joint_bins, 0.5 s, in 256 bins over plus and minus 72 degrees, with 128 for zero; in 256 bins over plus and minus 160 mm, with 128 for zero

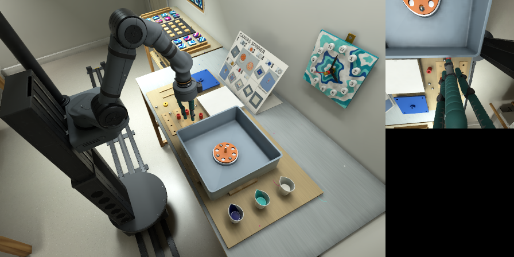R joints 55 -61 26 123 -10 36 45, 460 -97 973, 1 -1 -100, -73 -69 0, 29. Torso joints 828. Base. Camera 228 -768 1737, 21 60 -77, 90 -43 -9

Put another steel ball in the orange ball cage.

115 102 123 138 129 123 163 57 128 128 128 128
